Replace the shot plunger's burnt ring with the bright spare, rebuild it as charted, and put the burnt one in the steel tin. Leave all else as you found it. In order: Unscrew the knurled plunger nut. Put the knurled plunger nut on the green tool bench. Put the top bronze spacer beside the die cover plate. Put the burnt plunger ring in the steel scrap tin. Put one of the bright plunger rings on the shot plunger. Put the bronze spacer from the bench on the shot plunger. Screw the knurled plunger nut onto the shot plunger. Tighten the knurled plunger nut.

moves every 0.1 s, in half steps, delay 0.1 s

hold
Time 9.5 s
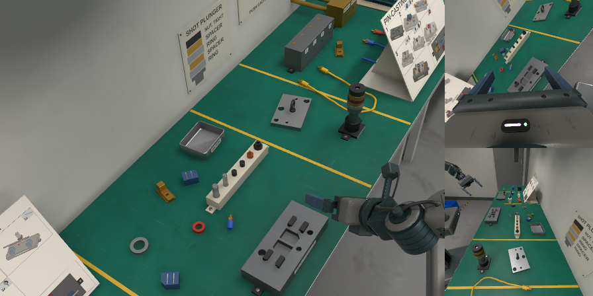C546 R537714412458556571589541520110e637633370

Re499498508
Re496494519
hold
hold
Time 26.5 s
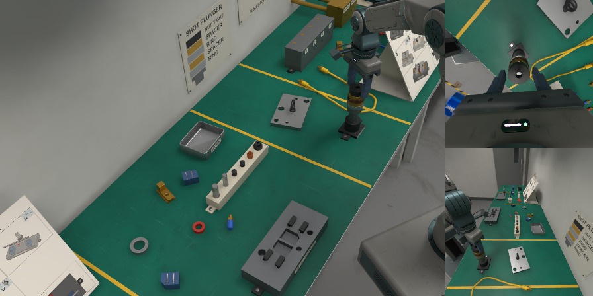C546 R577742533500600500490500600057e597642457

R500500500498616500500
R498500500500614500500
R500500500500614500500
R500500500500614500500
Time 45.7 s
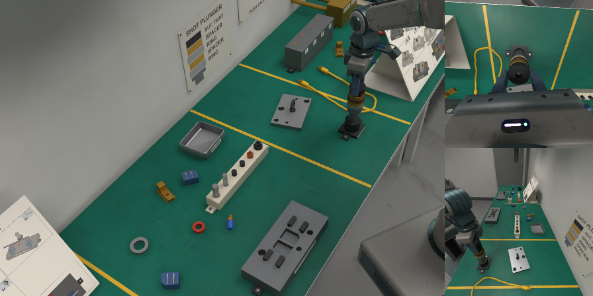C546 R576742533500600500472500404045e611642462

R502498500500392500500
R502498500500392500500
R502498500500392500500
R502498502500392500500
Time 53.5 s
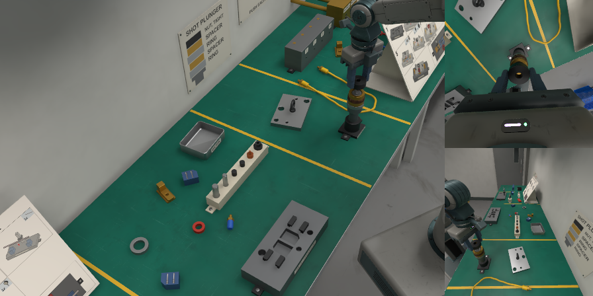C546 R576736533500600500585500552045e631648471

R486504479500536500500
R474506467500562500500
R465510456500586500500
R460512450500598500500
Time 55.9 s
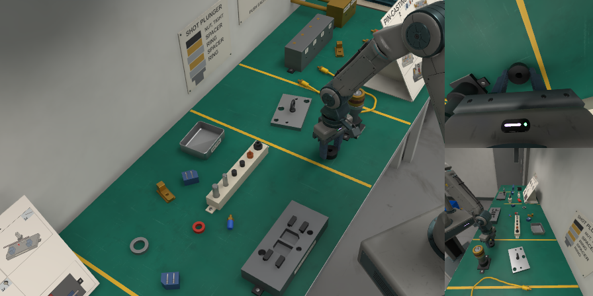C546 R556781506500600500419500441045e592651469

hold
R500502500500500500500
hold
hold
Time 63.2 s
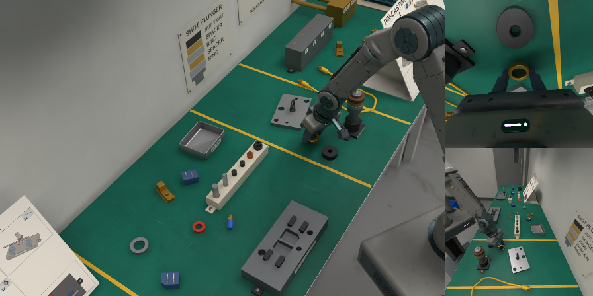C546 R544781524481595526418500442044e587653469

R500502500
hold
hold
R500500500
R500500500500500500528
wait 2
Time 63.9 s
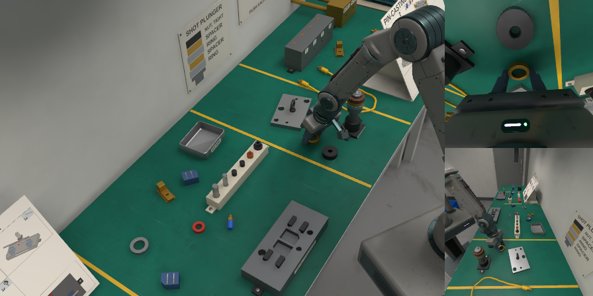C546 R544781524481595526418500442072e587653469

hold
hold
hold
R500482500
R500460500
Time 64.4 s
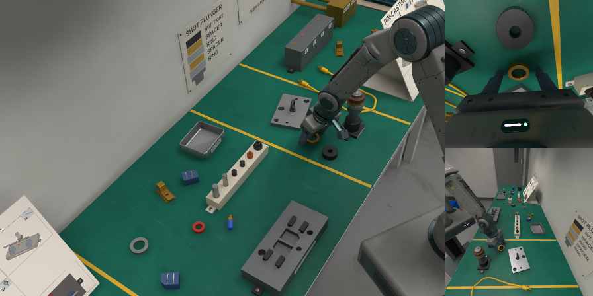C546 R544780525481595526418500442072e588653469

R500428498
R502406500
R504394500
R506396501
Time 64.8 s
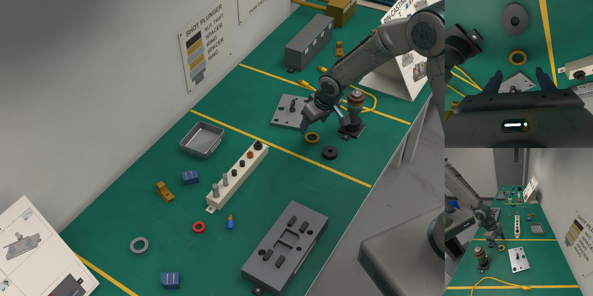C546 R544762524481595527418500442072e596644461

R515404504500504500500
R529416509500506500500
R548430515502510502500
R562442517502514502500
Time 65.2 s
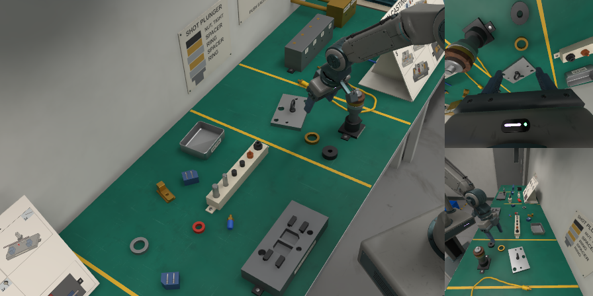C546 R550744526482594528416500446072e604638452

R581456521502518502500
R591468526502520502500
R593484526502522502500
R583498523502520500500
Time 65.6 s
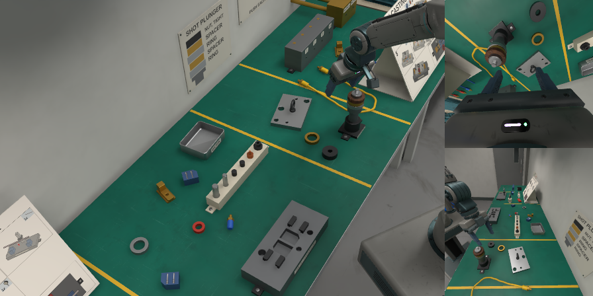C546 R568737531485594532409500458072e611635446

R558520518502514500500
R535542510502508500500
R515554504
R504550502
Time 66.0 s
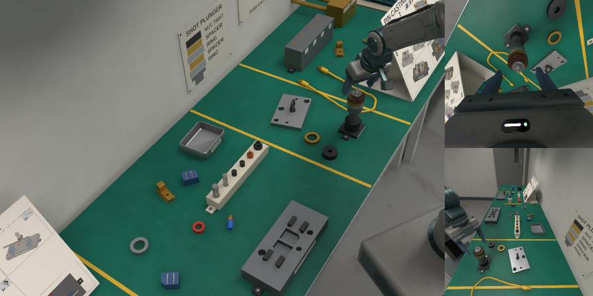C546 R577744533487593534406500465072e612636449

R500534500
R500518500
hold
R500502500
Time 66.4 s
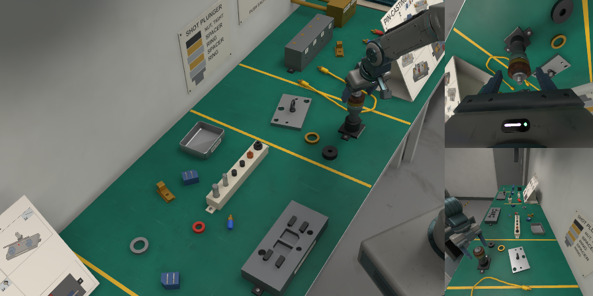C546 R576749533487593534407500464072e611637451

hold
R500500500500500500460
R500500500500500500460
R500500500500500500460
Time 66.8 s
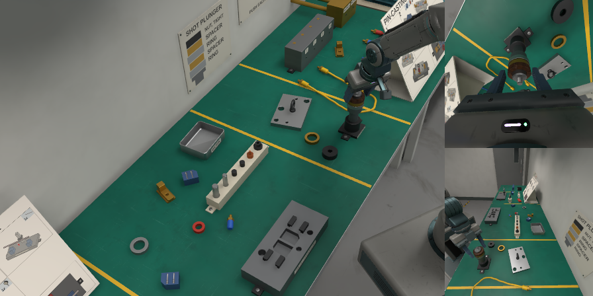C546 R576749533487593534407500464048e611637452

R502500500500500500490
R500500500500500500490
R500500500500500500490
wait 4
R500490500
R500476500
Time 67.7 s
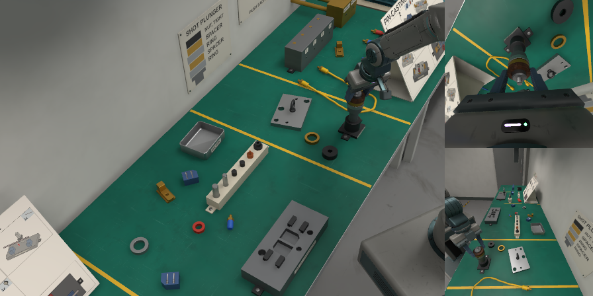C546 R576749533487593534407500464048e611637451

R500452500
R502438500
R500444500
R500462500
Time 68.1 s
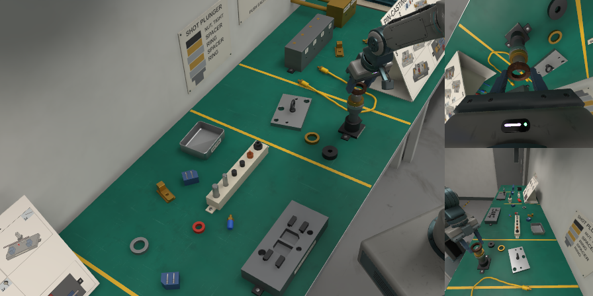C546 R576737533487593534407500464048e613634445

R500482500
R500492500
hold
hold
R482500498500498500500
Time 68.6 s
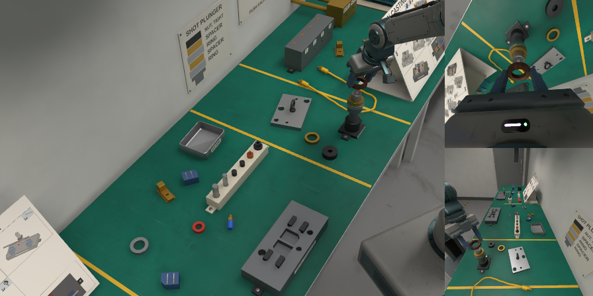C546 R576735533487593534407500464048e613634444

R459500497500494500500
R425502492500488500500
R402504491502484502500
R388506488502484502500
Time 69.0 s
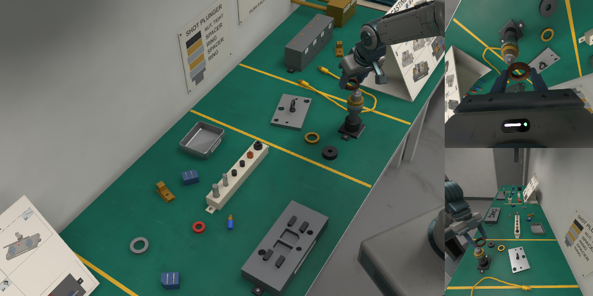C546 R563736532484593533409500458048e609635447

R386508489502482502500
R386510489500482502500e464520534
R386510489500482502500e462522535
R388512488502482502500e455526531
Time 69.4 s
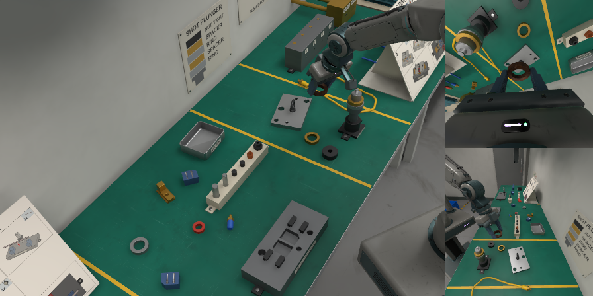C546 R542738530480593532415500448048e601639453

R388512486502482502500
R388512488502482502500
R388512490502482502500
R388512488502482502500
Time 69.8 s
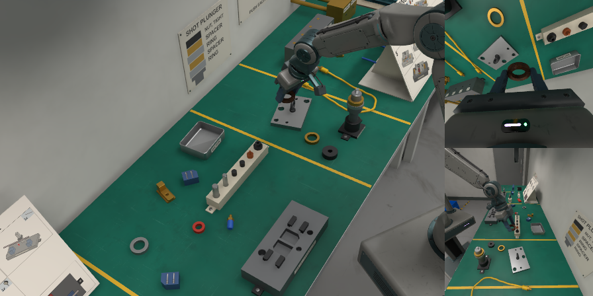C546 R515741528475592530423500436048e590646459

R386512489500484502500
R388512488500484502500
R388512488502482502500
R388512488502482502500
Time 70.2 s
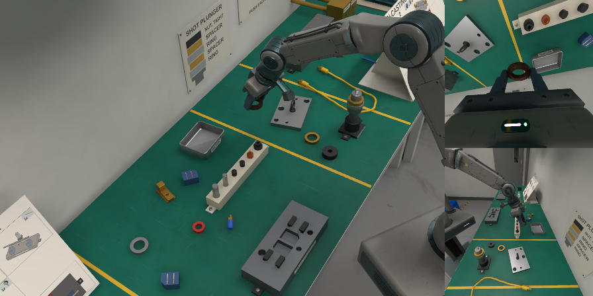C546 R494744526472592527430500428048e577656464

R388512488502482502500
R394518490502484502500
R404522489502484502500
R422532491500488502500
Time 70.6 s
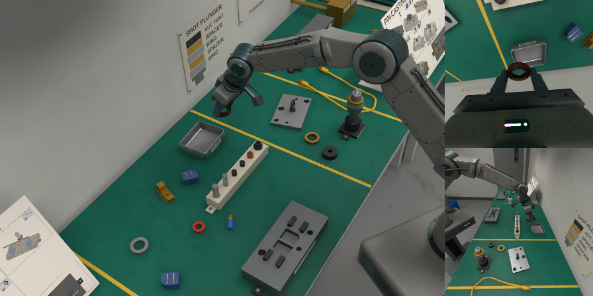C546 R471747523468592524440500420048e563670468

R443542494500492502500
R468538498502494502500
R484526498
R496512500
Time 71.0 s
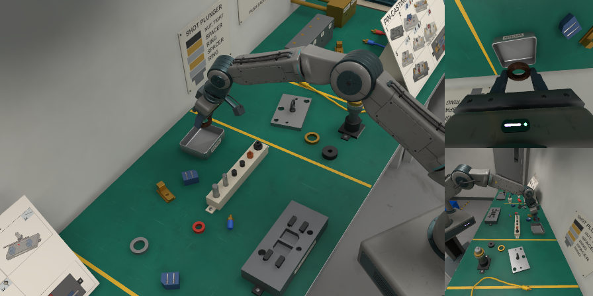C546 R461755522466591523445501416048e556679469

hold
hold
hold
hold
hold
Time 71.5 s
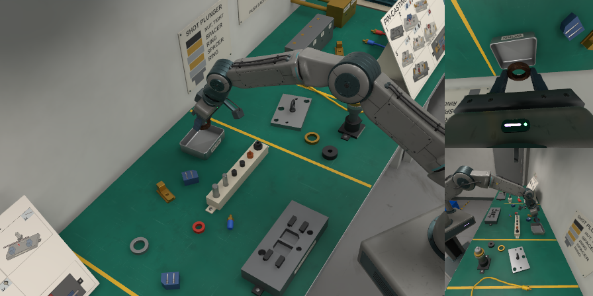C546 R461756522466591523445501417048e556679469

R498512504
R495530511
R494556515498502500500
R492572517
R495576513
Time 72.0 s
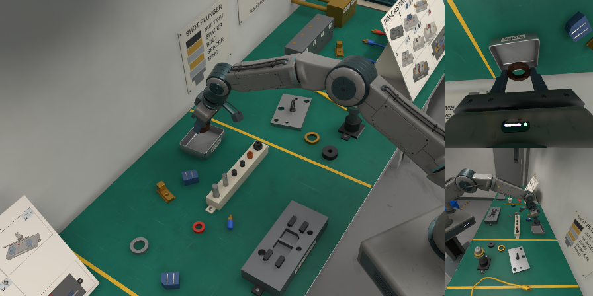C546 R459766525466591523444500417048e553686471

R497570506
R500552502
R500538500
R500522500
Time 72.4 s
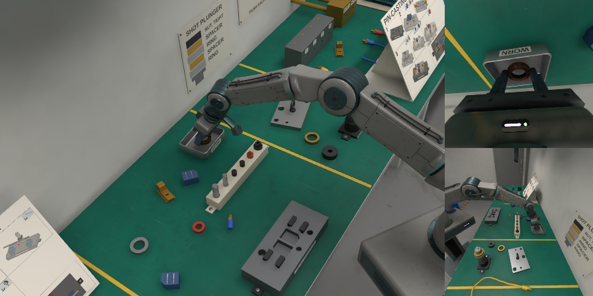C546 R459778526466591523444500417048e551693473

R500512498
R500504500
hold
hold
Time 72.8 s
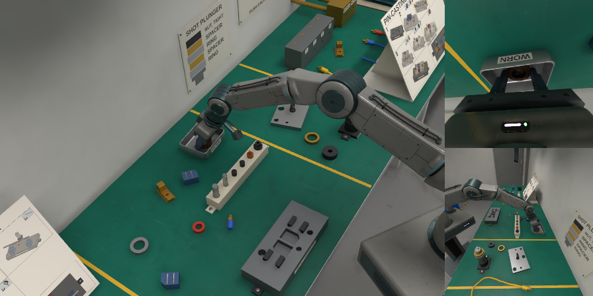C546 R459780526466591523444500417048e551694473

hold
R502500500
R500502500
R500504500
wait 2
R500500500
R500500500500500500511
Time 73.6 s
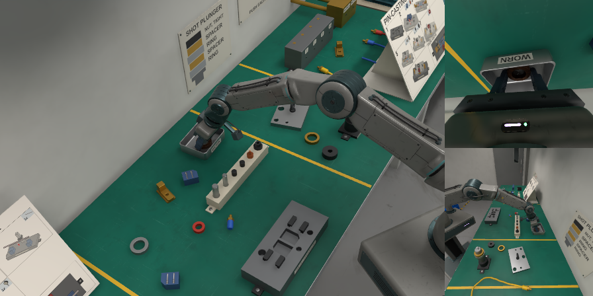C546 R459780526466591523444500417048e551694473

hold
R500498500
hold
hold
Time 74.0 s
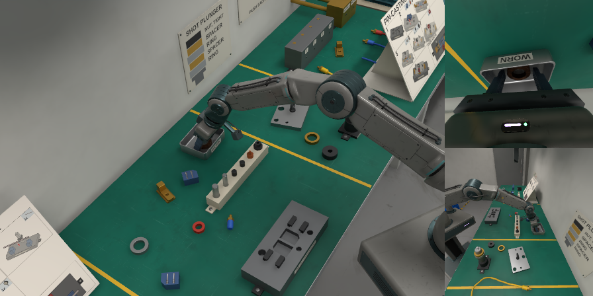C546 R459780526466591523444500417059e551694473

hold
R500482500
R500460500
R502428498
R499408494
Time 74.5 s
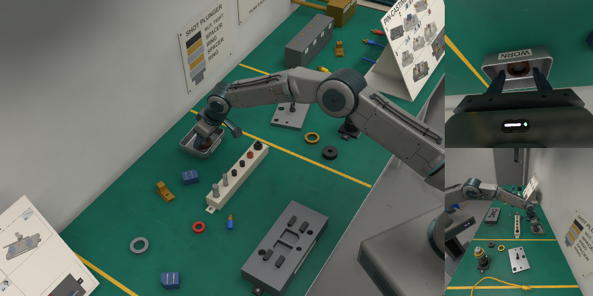C546 R459775526466591523444500417059e552690472

R494406485500498500500
R489420471500496500500
R483438456500492500500
R475452440500490500513
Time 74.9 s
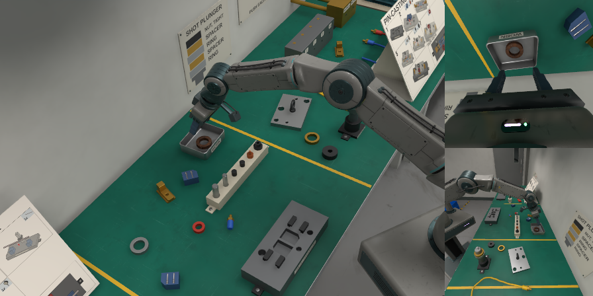C546 R457755520465591522447500415059e554681468

R469470423500488498500
R464486409500486498500e487486471
R461496402500484498500
R458498398500484498500
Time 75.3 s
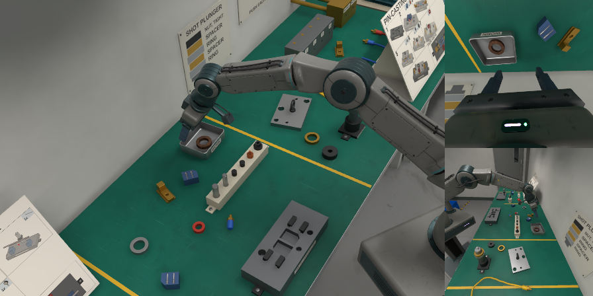C546 R450751505464591519454500411072e551678461

R456500394500484498500
R458500396498484498500
R460500398498484498500
R458500398500484500500
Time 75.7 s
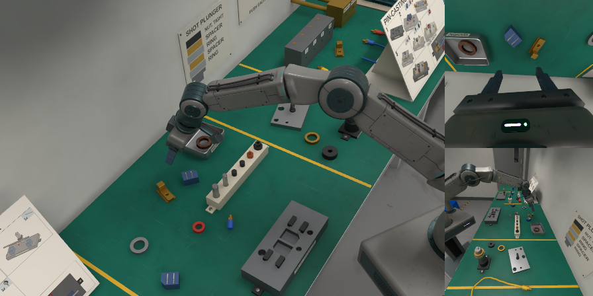C546 R440751480463592513466500406072e546678453

R456500394500484500500
R458500396500484498500
R458500398498482498500
R458500396498482498500
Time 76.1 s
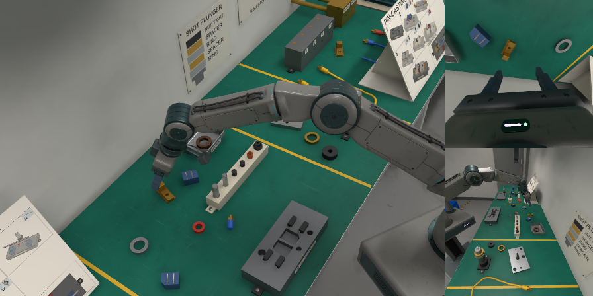C546 R433751461463592510476501403072e540683443

R458502398500484500500
R461506404500486500500
R469520421500488500500
R475536440500490500500
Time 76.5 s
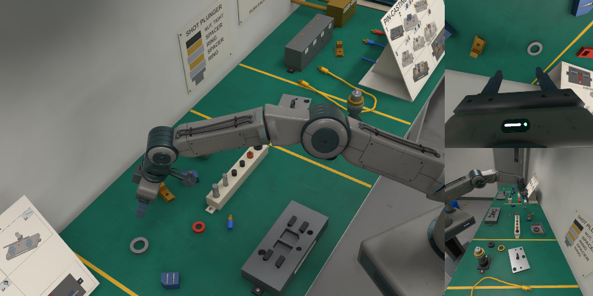C546 R424752440463593505487500401072e533691433

R484556464500494500500
R492566483
R498556496
R500536500
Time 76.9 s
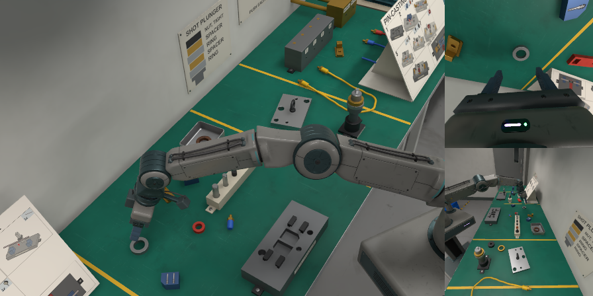C546 R421764434463593504491500400072e530698431

R500516500
R502506500500498500500
R502500500
hold
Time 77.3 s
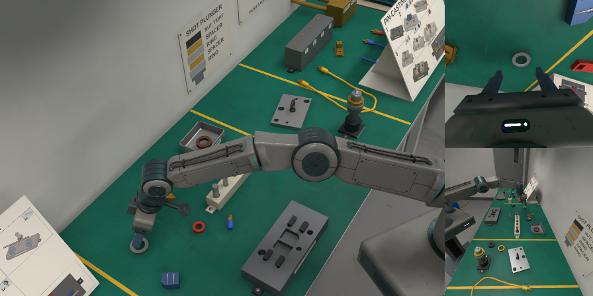C546 R421767434463593504491500400072e530699431

hold
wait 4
R494508499
R487520495
R485540492
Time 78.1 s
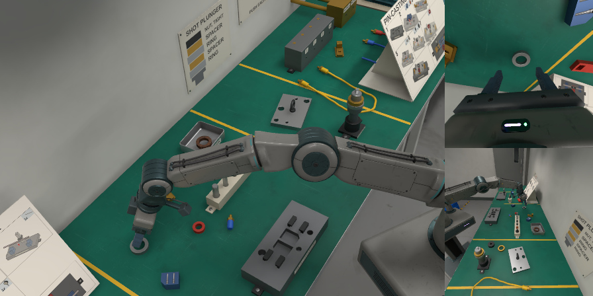C546 R420769433463593503491500400072e529702430

R485552494
R491552495
R496544498
R498526500
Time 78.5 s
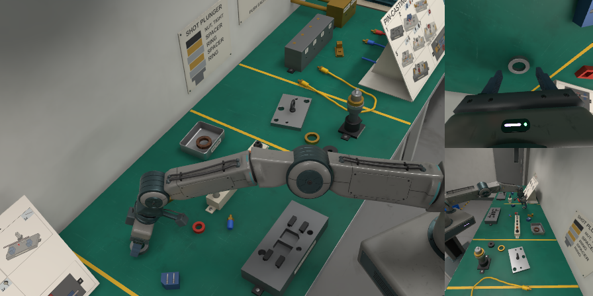C546 R418778432463593503491500400072e527711428

R500516500
hold
hold
hold
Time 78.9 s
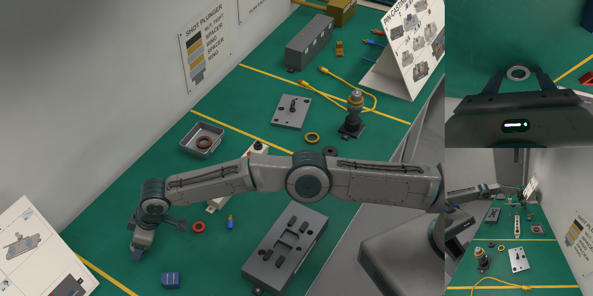C546 R418781432463593503491500400072e527713428

R500500502500500500460
R500500500500500500460
R500500500500500500460
R500500500500500500490
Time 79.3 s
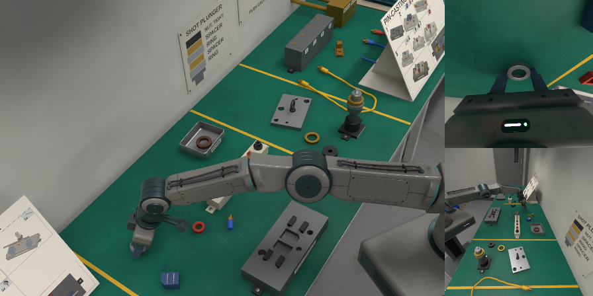C546 R418781432463593504491500400049e527713428

R500500500500500500490
R500500500500500500490
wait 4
R500486500
R500468500
R502442500
R502430500
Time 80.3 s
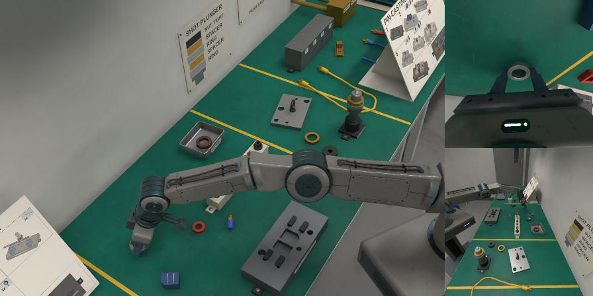C546 R418776432463593504491500400049e527710428

R502440502
R500462500
R500482500
hold
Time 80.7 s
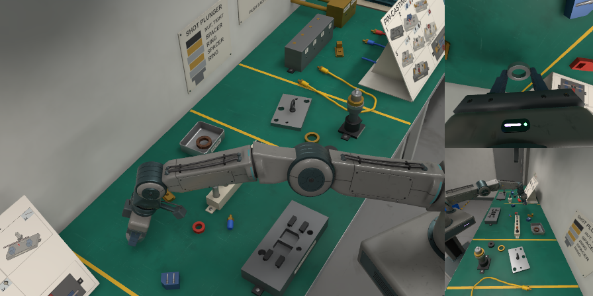C546 R418767432463593504491500400049e528707427

hold
R500498500
hold
hold
R502482502
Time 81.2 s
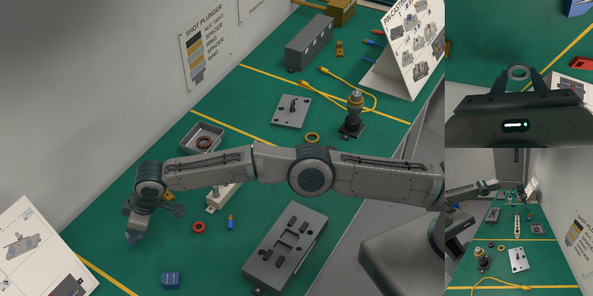C546 R418767432463593504491500400049e528707427

R507464505500502500500
R519442512500504500500
R532436520500506500500
R548438531500510500500
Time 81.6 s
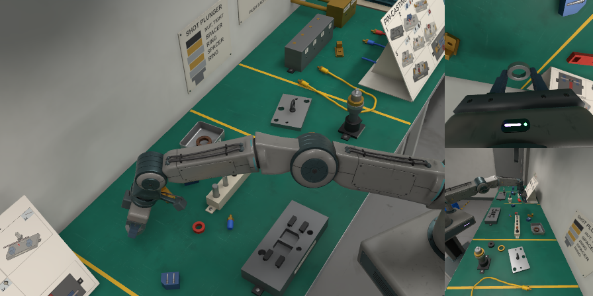C546 R422755435463593505488500401049e531695430

R563452539498512500500e553394542
R578468550500516500500e563394545
R591478558500518500500e569400539
R595484560500518498500
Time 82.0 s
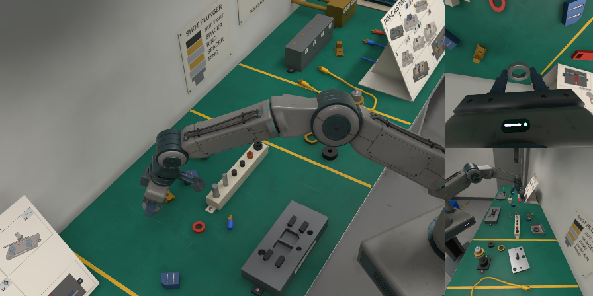C546 R439749446463592509476500403049e544673438

R597488561500518498500
R595490562500520498500
R597490561500520498500
R595488562500520498500
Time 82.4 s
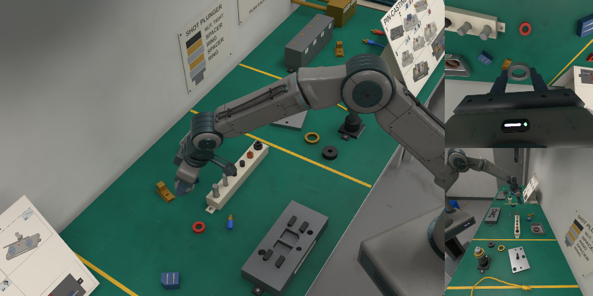C546 R459746459465593514463500407049e558658442

R595488562500520498500
R595488562500520500500
R595488562500520500500
R596488564500520500500
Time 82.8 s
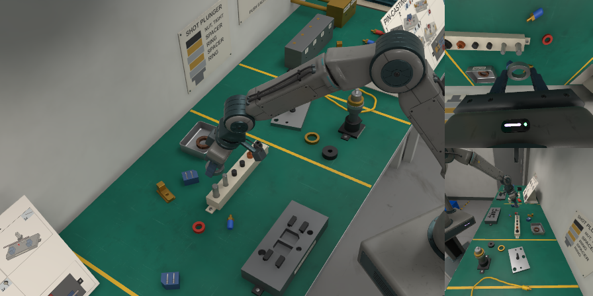C546 R477744470467593518452500412049e572648442

R595488562500520498500
R595488562500520498500
R595488562500520500500
R595488562500520500500
